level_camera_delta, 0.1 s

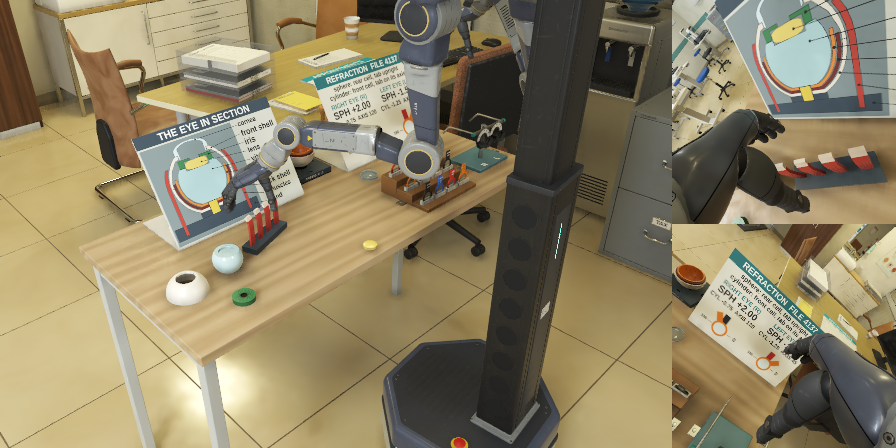R 332 542 1840, 0 100 0, -76 0 65, 96, tips 15 -12 123, 21 106 124, 4 106 125, -13 107 122, -28 104 102. L -227 775 1358, 0 100 -1, 99 0 -15, 91, tips 15 6 124, 21 -100 125, 4 -100 125, -12 -100 122, -27 -100 104. Base. Camera 891, -1 52 85, 100 2 0

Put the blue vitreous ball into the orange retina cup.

R500500500500500500500 L477503454500489500501t500499500i500499500m500500500r500500500l500500500 B500500500
